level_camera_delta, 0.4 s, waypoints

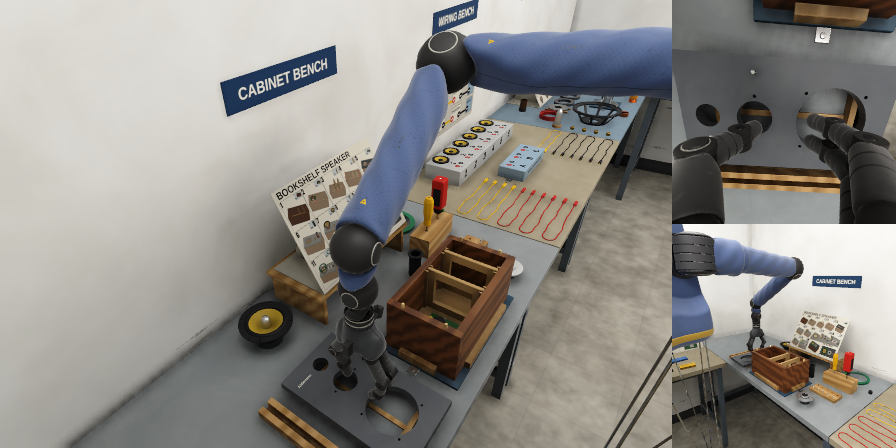R 8 804 585, 0 100 -1, 79 0 -61, 56, tips 0 -40 176, 15 39 178, -15 39 178. Base. Camera 890, -3 56 83, 100 6 0

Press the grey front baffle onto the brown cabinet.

R500524498500500500500t500500500i500500500m500500500 B500500500
